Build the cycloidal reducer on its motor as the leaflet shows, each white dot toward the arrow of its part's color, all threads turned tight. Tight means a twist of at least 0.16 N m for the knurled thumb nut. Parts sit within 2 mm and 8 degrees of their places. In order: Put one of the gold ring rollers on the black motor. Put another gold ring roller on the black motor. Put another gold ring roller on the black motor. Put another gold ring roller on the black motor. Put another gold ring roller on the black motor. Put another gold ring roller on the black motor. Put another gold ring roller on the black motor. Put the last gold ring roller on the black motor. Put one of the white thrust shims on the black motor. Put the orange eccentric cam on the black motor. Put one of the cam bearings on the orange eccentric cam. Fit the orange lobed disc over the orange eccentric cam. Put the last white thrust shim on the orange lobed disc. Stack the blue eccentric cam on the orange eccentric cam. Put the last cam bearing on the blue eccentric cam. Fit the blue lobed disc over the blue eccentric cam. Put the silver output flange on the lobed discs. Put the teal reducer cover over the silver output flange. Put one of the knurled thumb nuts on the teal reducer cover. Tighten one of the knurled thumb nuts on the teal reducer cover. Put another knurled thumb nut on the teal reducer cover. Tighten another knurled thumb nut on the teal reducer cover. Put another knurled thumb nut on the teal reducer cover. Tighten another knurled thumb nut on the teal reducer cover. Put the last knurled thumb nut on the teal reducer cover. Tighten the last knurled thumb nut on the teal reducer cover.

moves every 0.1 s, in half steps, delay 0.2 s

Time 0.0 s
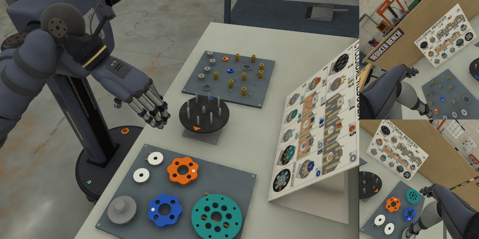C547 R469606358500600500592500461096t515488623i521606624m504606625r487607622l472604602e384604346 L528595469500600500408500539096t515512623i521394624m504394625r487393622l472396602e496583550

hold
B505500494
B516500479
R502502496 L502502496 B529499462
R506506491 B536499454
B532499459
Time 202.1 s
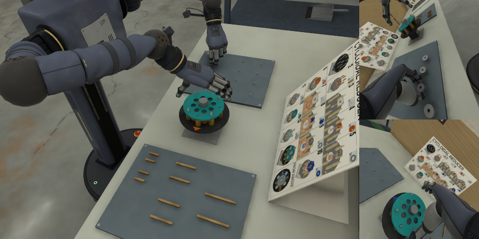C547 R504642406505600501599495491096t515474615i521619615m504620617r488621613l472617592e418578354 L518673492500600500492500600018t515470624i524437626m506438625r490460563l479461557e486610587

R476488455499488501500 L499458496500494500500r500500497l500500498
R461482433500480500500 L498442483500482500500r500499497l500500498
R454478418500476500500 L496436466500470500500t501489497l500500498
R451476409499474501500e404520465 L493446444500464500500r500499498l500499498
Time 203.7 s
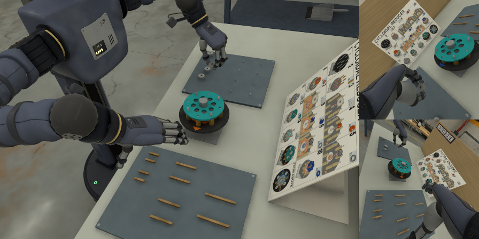C547 R469625341501600501584498554096t515474615i521619615m504621617r488621613l472617592e374593341 L513644445500600500418500558017t515469624i524437626m506439625r490458556l478458551e521608532

R491528481500488503500 L493480420500462500500e497460382
R498522494499494501500 L492486419501464499500e487444389
R499508499 L492490419500464497500e475438391
L490492420499462499500e468438400
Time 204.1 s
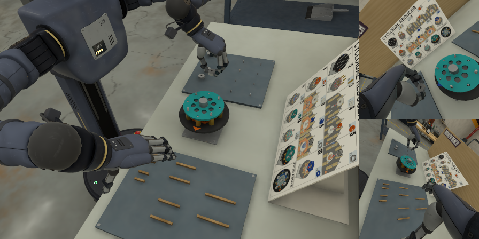C547 R465628333500600500577500563096t515474615i521619615m504621617r488621613l472617592e375595341 L512639428499600500405499533017t515469624i524437626m506439625r490458556l478458551e521600506

L492494419500462500500e458442401
L493492417500462500500e449456398
L493494417499464499500e449488401
L492506424499464499500e450514408
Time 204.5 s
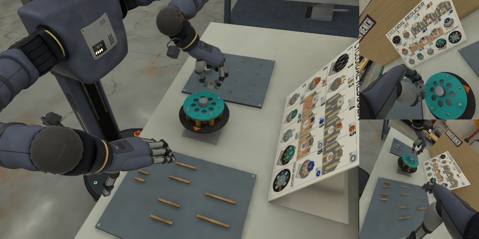C547 R464629333500600500578500563096t515474615i521619615m504621617r488621613l472617592e375595341 L510638410500600501400500505017t515469624i524437626m506439625r490458556l478458551e512588484

L494520439499466499500
L496528463499476499500
L499530487500486500500
L503522500
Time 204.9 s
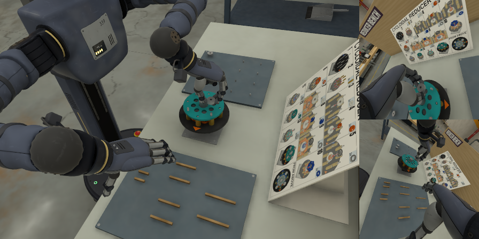C547 R465629333500600500578500563096t515474615i521619615m504621617r488621613l472617592e375595341 L509640395500600501402500479017t515469624i524437626m506439625r490458556l478458551e502592467

L501510501497498500500
L500504500
Lt501488497i499508497m500504498r500499500
hold
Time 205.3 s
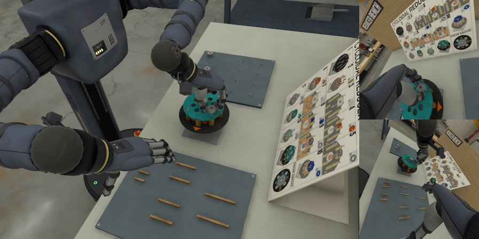C547 R465629333500600500578500563096t515474615i521619615m504621617r488621613l472617592e375595341 L509644394500600500403500475017t515469624i524437626m506439625r490458556l478458551e502594467

hold
hold
hold
hold
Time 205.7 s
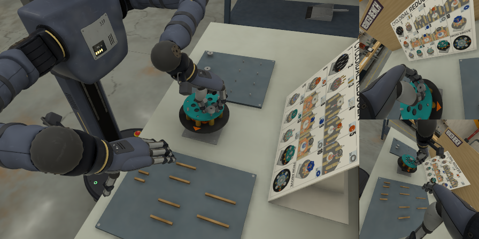C547 R465629333500600500578500563096t515474615i521619615m504621617r488621613l472617592e375595341 L509644394500600500403500475017t514470624i524438625m506439625r490457556l478458551e502594467

hold
L499500499
L499506499
L499510501
L499512501
L500510500
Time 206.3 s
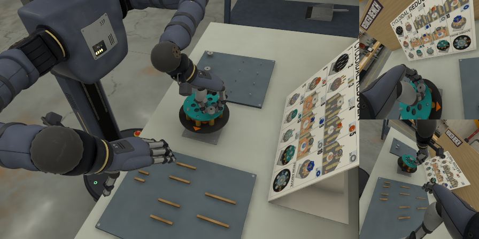C547 R465629333500600500578500563096t515474615i521619615m504621617r488621613l472617592e375595341 L509645394500600500403500475017t514470624i524438625m506439625r490457556l478458551e502595467

L500508500
hold
L499502501
hold
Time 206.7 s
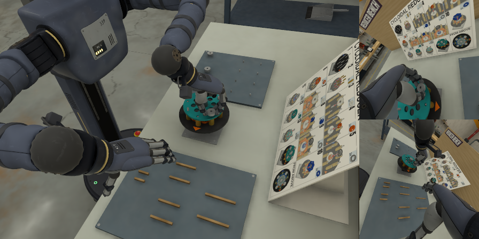C547 R465629333500600500578500563096t515474615i521619615m504621617r488621613l472617592e375595341 L509647394500600500403500475017t514469624i524437625m506439625r490457556l478458551e502596466

hold
L499500501500514500500
L500500500500532500500
L501502501500564500500
L501502501500592500500e547490574
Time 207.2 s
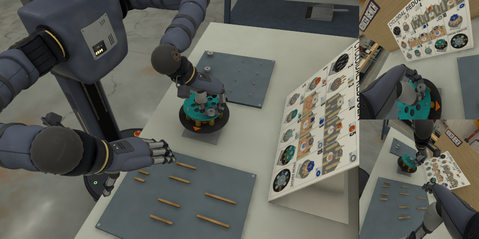C547 R465629333500600500578500563096t515474615i521619615m504621617r488621613l472617592e375595341 L509647394500600500400500492017t514469624i524437625m506438625r490457556l478458551e504595469

L500500500500606500500
L499500501500608500500
L499502501501610501500e539516583
L499502501500608500500
